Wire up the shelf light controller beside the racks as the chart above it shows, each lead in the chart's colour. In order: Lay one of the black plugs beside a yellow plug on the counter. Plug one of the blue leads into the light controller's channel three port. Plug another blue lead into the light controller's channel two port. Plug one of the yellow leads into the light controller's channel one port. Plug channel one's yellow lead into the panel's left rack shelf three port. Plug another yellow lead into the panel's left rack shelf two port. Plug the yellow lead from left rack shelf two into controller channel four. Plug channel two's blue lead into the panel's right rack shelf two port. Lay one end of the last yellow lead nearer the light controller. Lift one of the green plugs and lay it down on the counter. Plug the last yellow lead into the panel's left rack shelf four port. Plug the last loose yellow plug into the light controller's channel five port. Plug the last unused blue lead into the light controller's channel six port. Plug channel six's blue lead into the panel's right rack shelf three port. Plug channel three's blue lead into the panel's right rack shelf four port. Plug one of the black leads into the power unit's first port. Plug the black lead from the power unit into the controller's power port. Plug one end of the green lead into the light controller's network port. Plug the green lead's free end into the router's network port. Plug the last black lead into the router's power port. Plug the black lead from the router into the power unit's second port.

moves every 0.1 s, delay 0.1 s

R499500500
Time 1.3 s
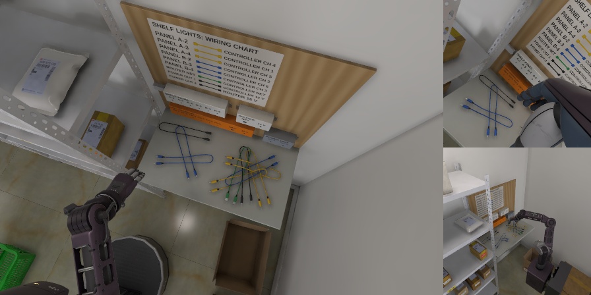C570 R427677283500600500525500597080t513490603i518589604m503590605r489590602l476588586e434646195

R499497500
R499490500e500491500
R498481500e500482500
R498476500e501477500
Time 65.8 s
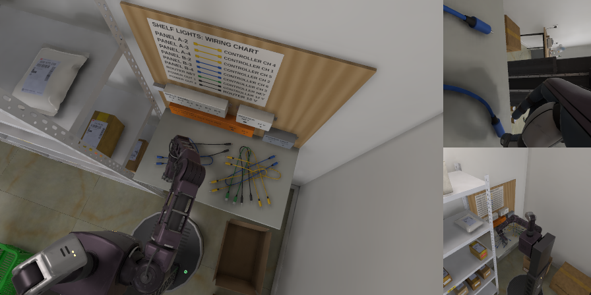C570 R436772312441580489513496401012t512522604i513557605m505536562r492534556l482533550e471690296

hold
R499500499499505501500
R500500499498510502500
R500503499498513502500
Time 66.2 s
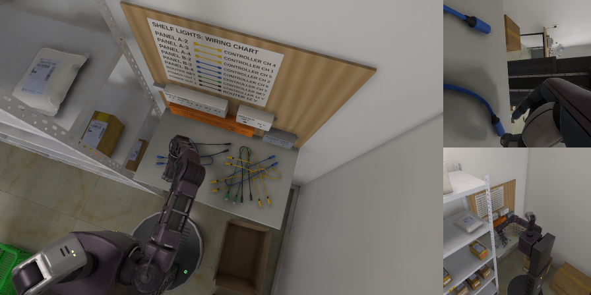C570 R435772312441580490511495401012t512522604i513557605m505536562r492534556l482533550e472691295

R501506500498513502500e524516489
R499508500e520520490
R500509500500504501500e511516494
R499510499e503513498
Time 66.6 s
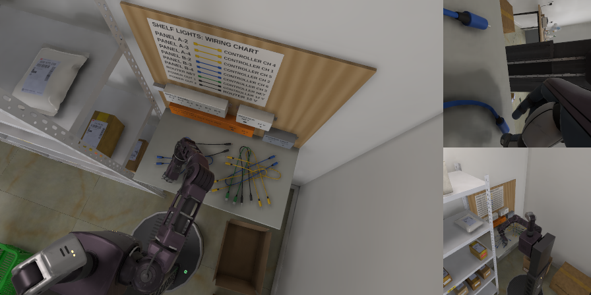C570 R436774312437578497495493400012t512522604i513557605m505536562r492534556l482533550e479696292

R498510500e501512498
Re500508499
R499503499
Rt503499500
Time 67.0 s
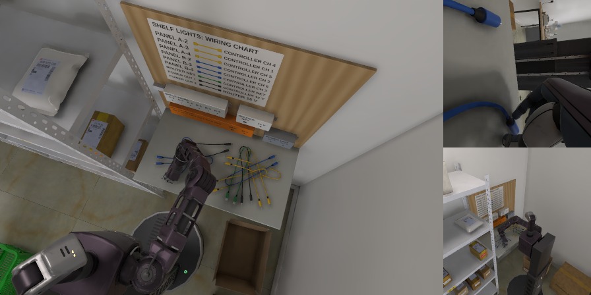C570 R436777313437577498494493400011t510523604i513557605m505536562r492534556l482533550e480700291

Rt504499501
hold
Rt505499501
R498501499t506498501
Rt503505500i500495500e501503499
hold
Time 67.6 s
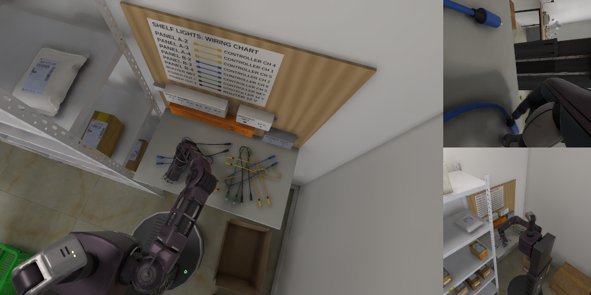C570 R436777312437577499494494400011t510523604i513557605m505536562r492534556l482533550e480700291

Rt502505500i500495500
Rt503506500i501495500
Ri501494500
R499501499t503506500i501494500
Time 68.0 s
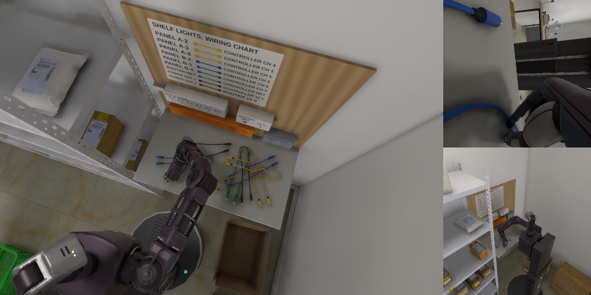C570 R436777312437577499494493400004t510527605i513552606m505536562r492534556l482533550e481700291

Rt502506500i501493500
Rt503505499i501493498
Rt503510496i502488495m500500498r500500498l501500498
Rt504514494i503484493m501500497
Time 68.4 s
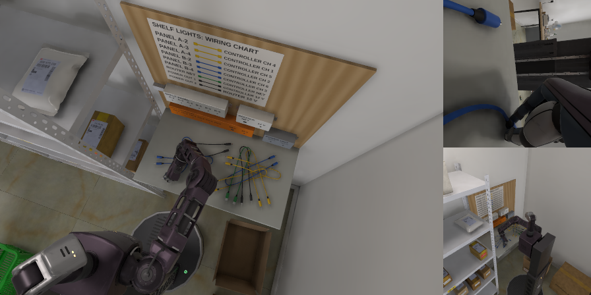C570 R436777312437577498494493400001t510529605i513550607m505536562r492534556l482533550e481700291

R499500500i503485494r500500497
R499498500t503515495i503485494m500500497l501500498e502500499
R499497500m500500497r500500498e504502498
Rt501512496i501487495r500500498l500500498
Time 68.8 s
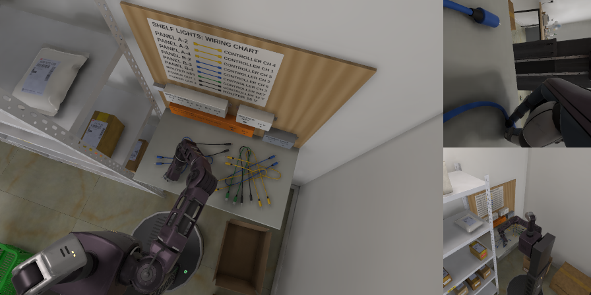C570 R436777313437578498494493400000t511530604i515549606m505536558r492534553l483533548e481700291

Rt501508498i500491497m500500497r500500498l500500498
Rt501507498i500492498r500500498l500500498
Rm500501498r500501498
Rt502508498l500501499
